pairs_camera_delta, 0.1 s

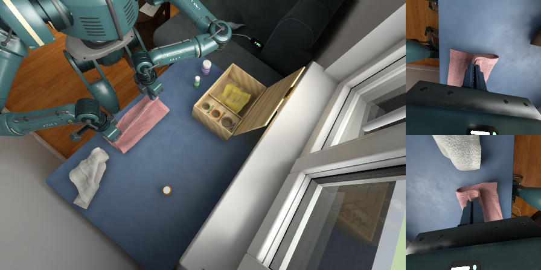R -355 10 747, -7 40 92, -80 -57 18, 3. L -223 -168 833, -8 39 92, 80 58 -18, 3. Base. Camera 1576, 17 -32 -93

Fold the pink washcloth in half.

R: position x=-12 y=-2 z=+18 rotation rx=-0.2 ry=+0.4 rz=-0.2 grip=-1 | L: position x=-14 y=-3 z=+18 rotation rx=-0.3 ry=+0.3 rz=-0.2 grip=-2 | base forward=+0 left=+0 turn_left=+0.0
